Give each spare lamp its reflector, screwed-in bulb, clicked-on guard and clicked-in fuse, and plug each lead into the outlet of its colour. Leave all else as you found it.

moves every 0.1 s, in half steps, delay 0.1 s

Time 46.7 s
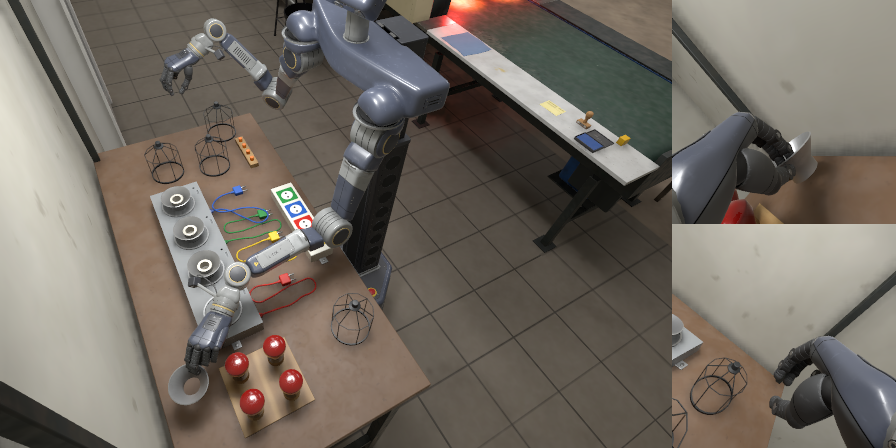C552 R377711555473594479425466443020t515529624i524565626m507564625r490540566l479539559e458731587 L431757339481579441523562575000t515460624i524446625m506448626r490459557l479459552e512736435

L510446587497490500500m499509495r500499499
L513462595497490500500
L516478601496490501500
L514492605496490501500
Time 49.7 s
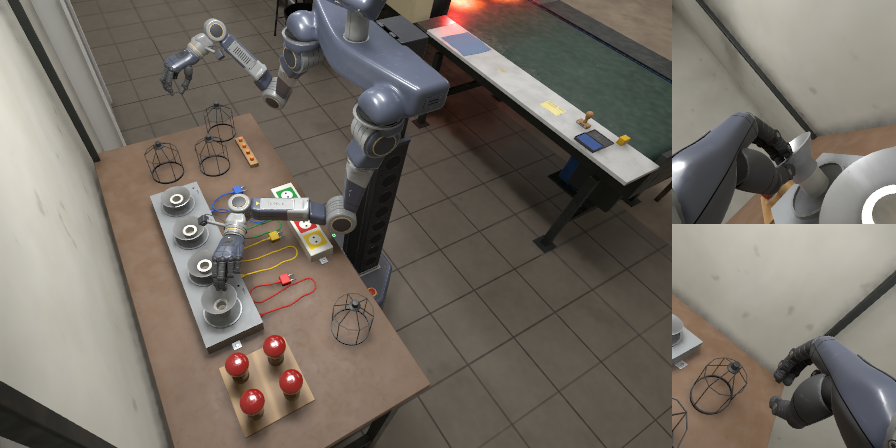C552 R377712555473594479425466443020t515529624i524565626m506564625r490540566l479539559e458730587 L437753393500568427508573568000t515460624i523446625m506448626r490457556l478459551e519742451

L503534500
L501518499
hold
hold
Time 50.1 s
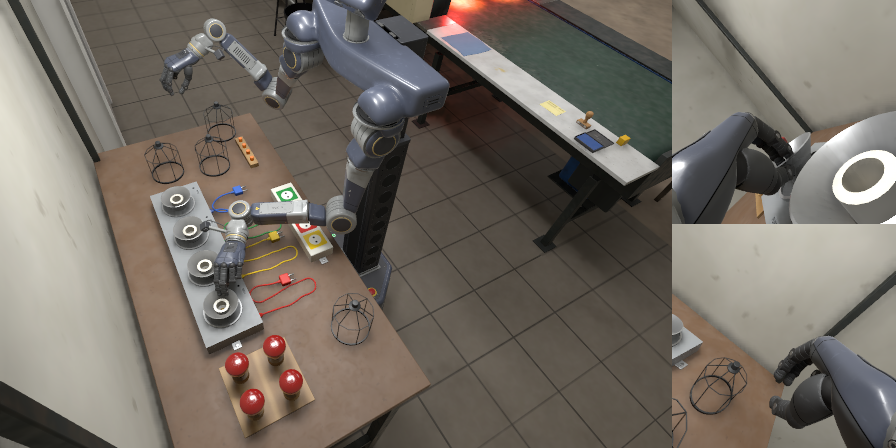C552 R377712555473594479425466443020t515529624i524565626m507564625r490540566l479539559e458730587 L437760393500568427508573568000t515460624i523447625m506448626r490457556l478459551e519742452

hold
Lt500492498i500503499m500505498
L503500500t500501500i500501500m500501500
Lt500501500i500498500m500499500
Lt500503500i500497500m500497500
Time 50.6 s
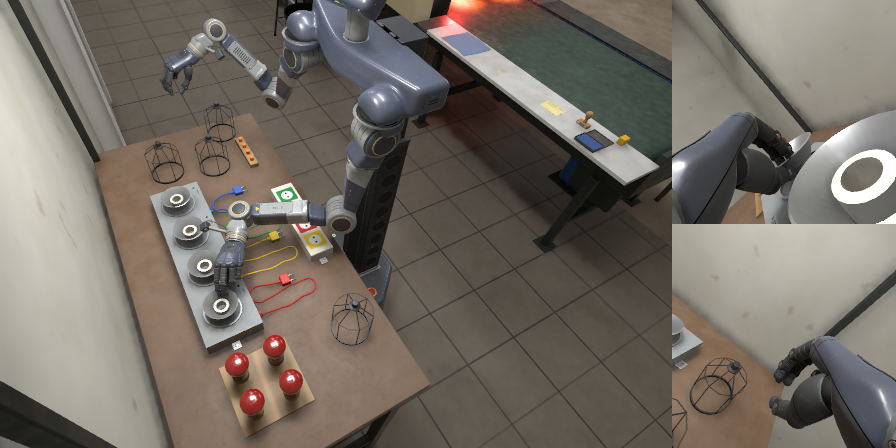C552 R377712555473594479425466443020t515529624i524565626m507564625r490540566l479539559e458730587 L437760393500568427508573568000t515461624i523447626m506448626r490457556l478459551e519742451

Lt500503500i500496500m500496500
Lt500508500i500492500m500490499r500501502l500501501
Lt500515500i500485500m500483499r500500504l501503503
Lt500522500i500479500m500478500r500501504l501502505
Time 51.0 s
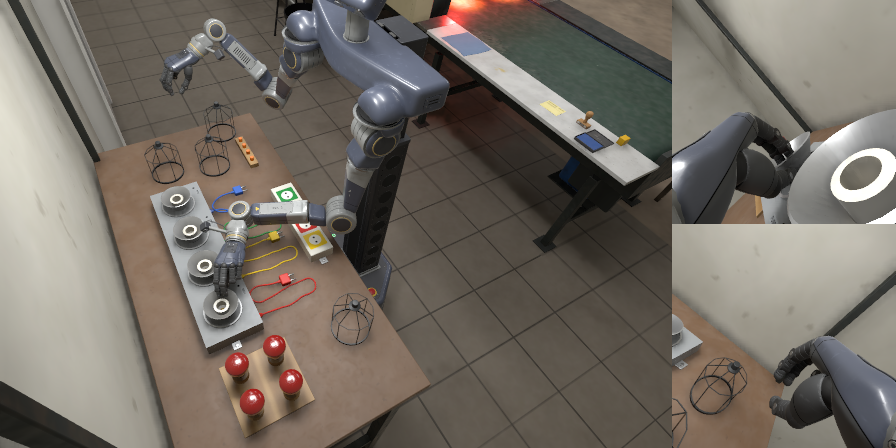C552 R377712555473594479425466443020t515529624i524565626m507564625r490540566l479539559e458730587 L437760393500568427508573568009t515466624i523441626m506442626r490457556l478459551e519742452

Lt500525500i500475500m500475500r500503504
Lt500517500r500503504
Lr500501505l500500502
Lt500506500
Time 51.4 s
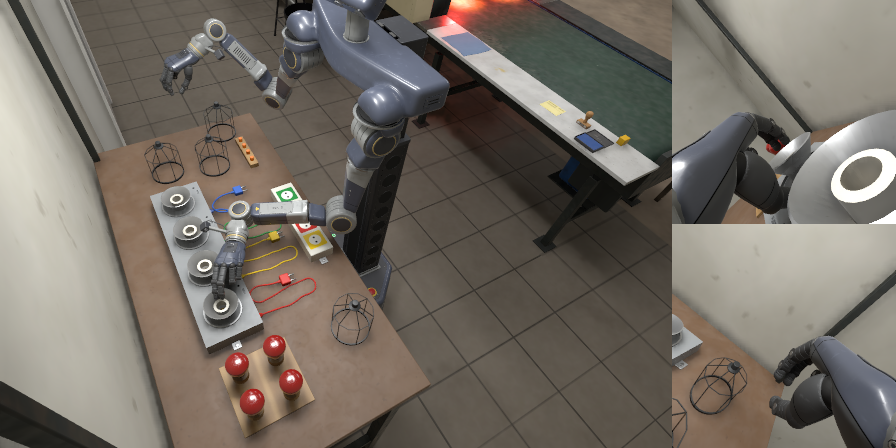C552 R377712555473594479425466443020t515529624i524565626m507564625r490540566l479539559e458730587 L437760393500568427508573568060t515489625i523414626m506414626r490460562l479461556e519742452

Lt501507500r500500502l500500502
Lt501508500r500500501
Lt501508499l500500502
Lt501509499
L501502501t501509499
L503498506t501510499
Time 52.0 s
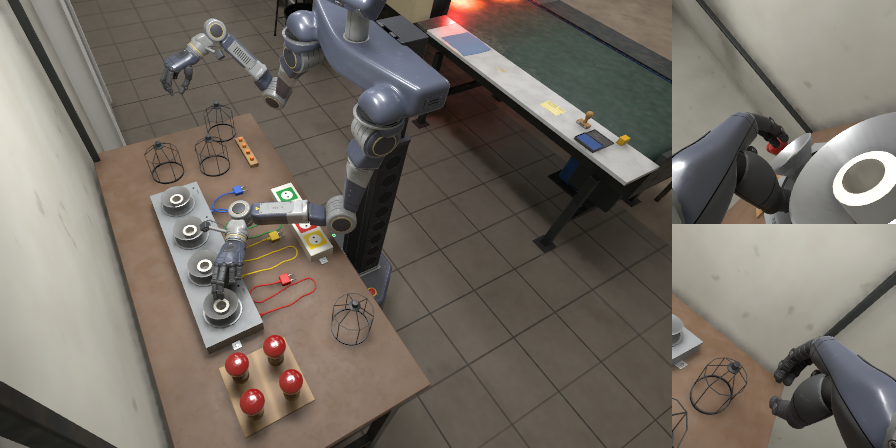C552 R377712555473594479425466443020t515529624i524565626m507564625r490540566l479539559e458730587 L437760393500568427507573568065t515491624i523412626m506411625r490460566l478461559e519742451

L504478516501502499500
L506448530504504499500
L508434506511506500500t499500500
L513444449518510499500t499495501
